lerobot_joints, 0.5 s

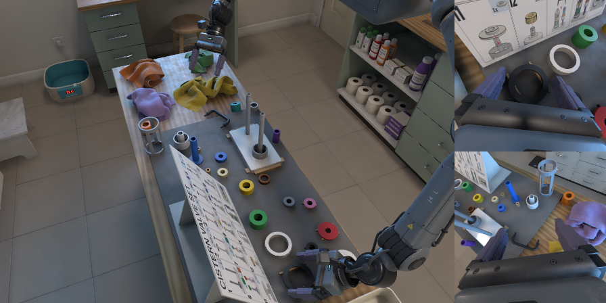R joints 46 74 -83 115 -15 -9 -115, 464 -245 1001, 51 52 -69, 71 -71 0, 94. L joints 37 62 -99 57 13 33 -114, 454 498 820, 56 -47 -68, -65 -76 0, 94. Torso joints 651. Base. Camera 741 789 1697, -22 -65 -73, -94 35 -2
{"right_j1.pos": 46.2, "right_j2.pos": 73.9, "right_j3.pos": -83.0, "right_j4.pos": 114.8, "right_j5.pos": -14.9, "right_j6.pos": -8.7, "right_j7.pos": -115.2, "right_grip.pos": 100, "left_j1.pos": 36.8, "left_j2.pos": 62.2, "left_j3.pos": -99.0, "left_j4.pos": 56.7, "left_j5.pos": 13.5, "left_j6.pos": 33.1, "left_j7.pos": -113.6, "left_grip.pos": 100, "t1.pos": 650.5, "forward.pos": 0.0, "left.pos": 0.0, "turn_left.pos": 0.0}

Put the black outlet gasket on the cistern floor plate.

{"right_j1.pos": 46.2, "right_j2.pos": 74.0, "right_j3.pos": -83.0, "right_j4.pos": 114.8, "right_j5.pos": -14.9, "right_j6.pos": -8.7, "right_j7.pos": -115.2, "right_grip.pos": 100, "left_j1.pos": 36.5, "left_j2.pos": 61.6, "left_j3.pos": -98.8, "left_j4.pos": 55.9, "left_j5.pos": 13.6, "left_j6.pos": 33.2, "left_j7.pos": -113.5, "left_grip.pos": 77, "t1.pos": 650.5, "forward.pos": 0.1, "left.pos": -0.1, "turn_left.pos": 0.0}
